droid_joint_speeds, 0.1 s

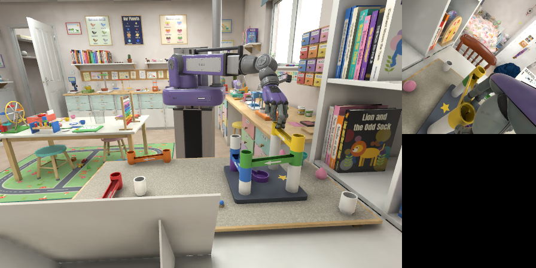R joints -51 88 47 -26 -59 46, 491 452 222, 1 1 -100, 97 22 2, 41, tips 15 19 122, 24 75 123, 6 75 123, -8 28 67, -17 31 57. Torso joints 695. Base. Camera 1247 318 415, -94 -18 -30, -18 98 -2

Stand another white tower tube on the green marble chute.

[0.01, 0.02, -0.001, 0.01, -0.02, -0.02, 0.54, 0.000, 0.012, 0.000, 0.000, -0.013, -0.009, 0.000, -0.012, 0.000, 0.000, 0.000, 0.000, 0.000, 0.000, 0.000, 0.002, 0.000, 0.000, 0.00]
